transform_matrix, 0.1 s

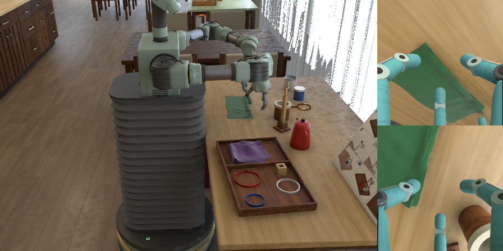R 499 93 65, 2 24 -97, 98 -21 -3, 64, tips 0 -40 147, 34 20 146, -35 20 147. L 482 277 75, 6 -2 -100, 98 -20 6, 64, tips 0 40 147, 34 -20 146, -34 -20 146. Base. Camera 115 -1661 883, 1 88 -47, 100 -3 -2
right matrix: 0.209 0.978 0.021 0.499 0.948 -0.208 0.242 0.093 0.241 -0.031 -0.970 0.065; gripper: 0.064; thumb: 0.000 -0.040 0.147; index: 0.034 0.020 0.146; middle: -0.035 0.020 0.147
left matrix: 0.205 0.977 0.059 0.482 0.979 -0.204 -0.020 0.277 -0.008 0.062 -0.998 0.075; gripper: 0.064; thumb: 0.000 0.040 0.147; index: 0.034 -0.020 0.146; middle: -0.034 -0.020 0.146
base: 0.000 0.000 0.000

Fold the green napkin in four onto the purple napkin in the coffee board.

right matrix: 0.331 0.944 -0.018 0.504 0.839 -0.286 0.463 0.146 0.431 -0.168 -0.886 0.075; thumb: 0.000 -0.041 0.147; middle: -0.035 0.021 0.146
left matrix: 0.282 0.952 0.120 0.430 0.959 -0.277 -0.055 0.250 -0.019 0.131 -0.991 0.085; middle: -0.035 -0.020 0.146
